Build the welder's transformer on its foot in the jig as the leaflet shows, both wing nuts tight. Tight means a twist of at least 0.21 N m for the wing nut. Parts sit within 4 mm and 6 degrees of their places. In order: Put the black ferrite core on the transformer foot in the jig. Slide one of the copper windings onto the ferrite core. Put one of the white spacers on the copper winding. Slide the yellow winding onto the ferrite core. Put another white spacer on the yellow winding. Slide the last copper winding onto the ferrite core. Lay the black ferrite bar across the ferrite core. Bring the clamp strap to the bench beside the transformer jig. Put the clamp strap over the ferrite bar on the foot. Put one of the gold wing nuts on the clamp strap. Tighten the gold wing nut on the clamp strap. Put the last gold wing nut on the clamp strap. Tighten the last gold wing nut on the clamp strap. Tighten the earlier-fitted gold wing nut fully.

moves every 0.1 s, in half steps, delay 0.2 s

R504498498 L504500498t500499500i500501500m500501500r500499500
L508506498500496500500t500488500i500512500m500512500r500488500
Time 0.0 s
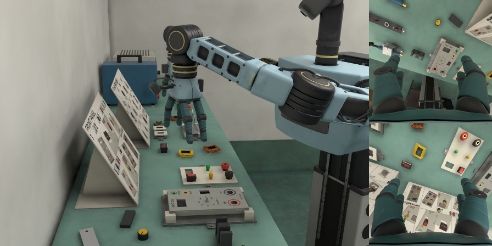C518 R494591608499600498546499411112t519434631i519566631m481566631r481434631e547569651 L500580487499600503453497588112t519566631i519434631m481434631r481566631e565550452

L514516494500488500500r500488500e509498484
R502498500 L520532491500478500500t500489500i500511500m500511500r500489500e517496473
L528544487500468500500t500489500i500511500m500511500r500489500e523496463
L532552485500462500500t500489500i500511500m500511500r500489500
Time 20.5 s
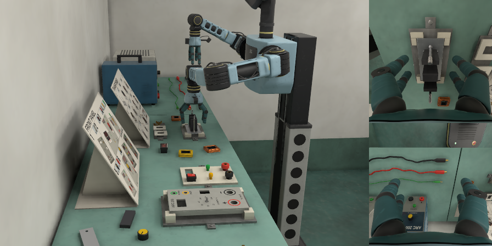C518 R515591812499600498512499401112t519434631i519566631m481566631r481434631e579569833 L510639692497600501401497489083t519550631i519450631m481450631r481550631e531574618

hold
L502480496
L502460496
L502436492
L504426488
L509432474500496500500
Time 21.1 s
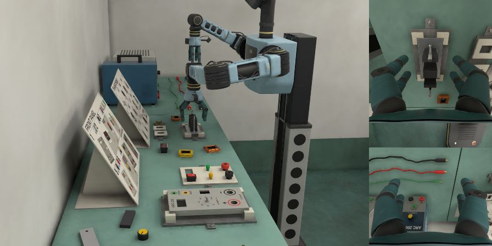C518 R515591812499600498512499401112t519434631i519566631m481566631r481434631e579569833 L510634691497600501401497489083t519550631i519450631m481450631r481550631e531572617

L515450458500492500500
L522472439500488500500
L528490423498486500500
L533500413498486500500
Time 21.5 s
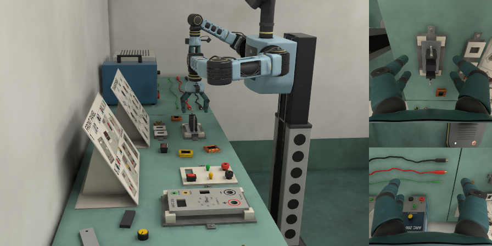C518 R515591812499600498512498401112t519434631i519566631m481566631r481434631e579569833 L512624686496600502401497485083t519550631i519450631m481450631r481550631e534568611

L535504411498486498500
L537504411500484498500
L537504411498484498500
L537504411498484498500
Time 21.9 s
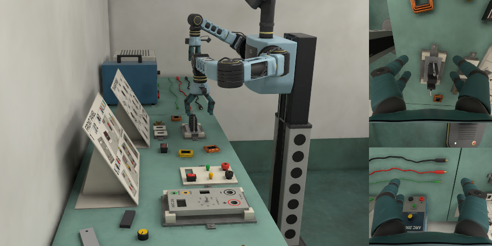C518 R515591812499600498512498401112t519434631i519566631m481566631r481434631e579569833 L517624671496600501403497477083t519550631i519450631m481450631r481550631e544568598

L537504411498484498500
L535506411498484500500
L535510415498484500500
L530526425498488500500
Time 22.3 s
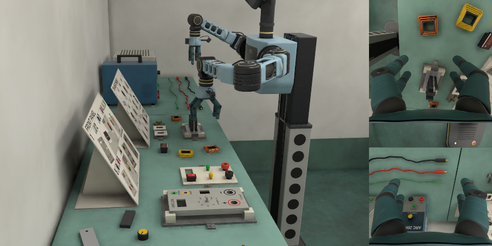C518 R515591812499600498512498401112t519434631i519566631m481566631r481434631e579569833 L523625656496600501405497468083t519550631i519450631m481450631r481550631e559568587

L524544439498492498500
L519564455
L515574466
L513568476
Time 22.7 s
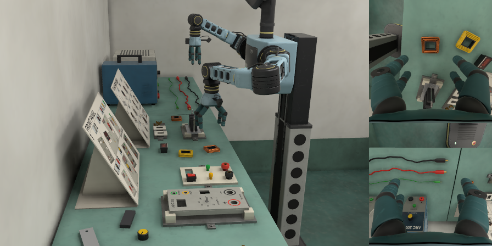C518 R515591812499600498512499401112t519434631i519566631m481566631r481434631e579569833 L527632645497600500407497463083t519550631i519450631m481450631r481550631e571569582

L511550484
L508528492
L506512496
hold
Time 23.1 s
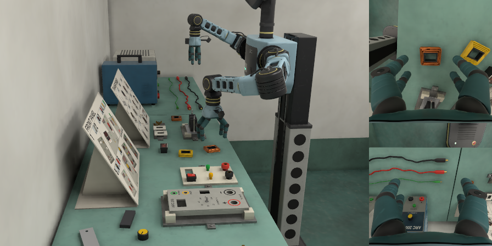C518 R515591812499600498512499401112t519434631i519566631m481566631r481434631e579569833 L529641641497600499407497462083t519550631i519450631m481450631r481550631e574572581

hold
hold
L502508500
L502518500e496498502
Re500500500 L500530500
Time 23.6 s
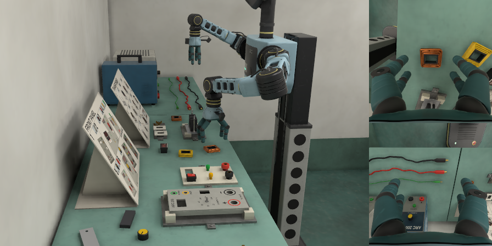C518 R515591812499600498512499401112t519434631i519566631m481566631r481434631e579569833 L529643641497600499407497462083t519550631i519450631m481450631r481550631e574572581

L500538500502500502500e492506504
L500544500
L502540500
L502534500
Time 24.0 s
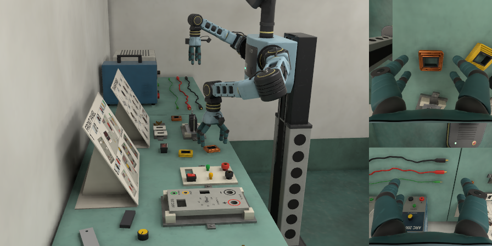C518 R515591812499600498512499401112t519434631i519566631m481566631r481434631e579569833 L529648642497600500407497462083t519550631i519450631m481450631r481550631e573573582

L502524500
L502514500500502500500
hold
hold
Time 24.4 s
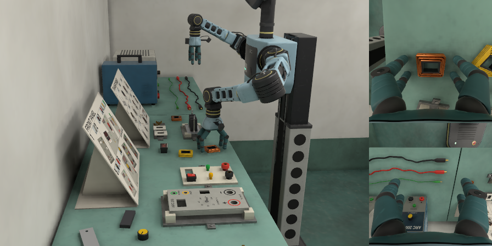C518 R515591812499600498512499401112t519434631i519566631m481566631r481434631e579569833 L529653642497600500407497463083t519550631i519450631m481450631r481550631e572575582

hold
Lt500494500i500506500m500506500r500494500
hold
Lt500494500i500506500m500506500
Lt500494500i500506500m500506500r500495500
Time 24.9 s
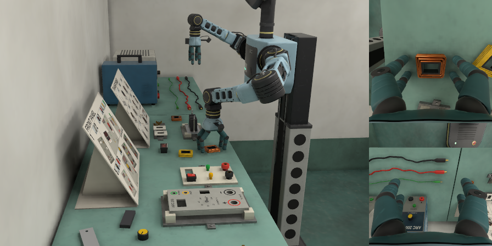C518 R515591812499600498512499401112t519434631i519566631m481566631r481434631e579569833 L529653642497600500407497463076t519546631i519454631m481454631r481546631e572575582

Lt500494500i500506500m500506500r500495500
Lt500494500i500505500m500505500r500495500
Lt500495500i500505500m500505500r500495500
Lt500495500i500505500m500505500r500495500
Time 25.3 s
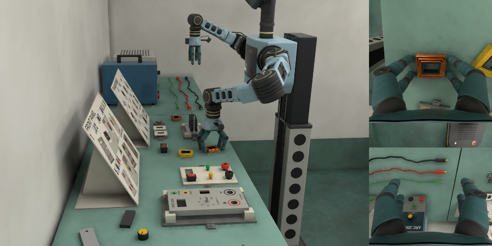C518 R515591812499600498512499401112t519434631i519566631m481566631r481434631e579569833 L529653642497600500407497463062t519539631i519460631m481460631r481541631e572575582

Lt500499500i500505500m500505500r500495500
Li500505500m500505500r500495500
Lt500501500i500501500m500501500r500495500
Lt500496500i500504500m500504500
Lt500491499i500511499m500511499r500489499
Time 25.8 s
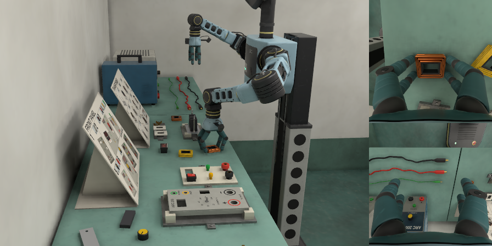C518 R515591812499600498512499401112t519434631i519566631m481566631r481434631e579569833 L529653642497600500407497463055t519536631i519465631m481465631r481536631e572575582

Lt500488498i500518497m500518497r500482497
Li500518497r500482497
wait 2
L502482500
L502462500
L500438504
L496426510
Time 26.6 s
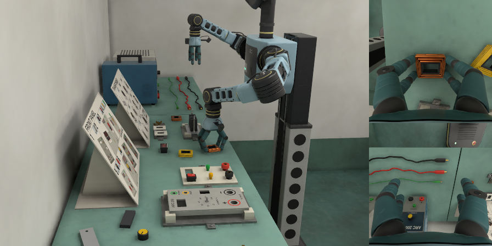C518 R515591812499600498512499401112t519434631i519566631m481566631r481434631e579569833 L529650642497600500407497463053t519534631i519465631m481466631r481535631e572574582

L487430526500506500500
L479440541500510500500
L470450557500514500500
L466456565500516500500e421490536
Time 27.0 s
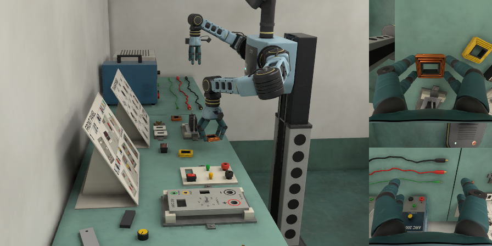C518 R515591812499600499512499401112t519434631i519566631m481566631r481434631e579569833 L527639645496600500406497466053t519534631i519465631m481466631r481535631e569572583

L466458569500518500500
L466460569500518500500
L468458569500518500500
L466458571502518502500
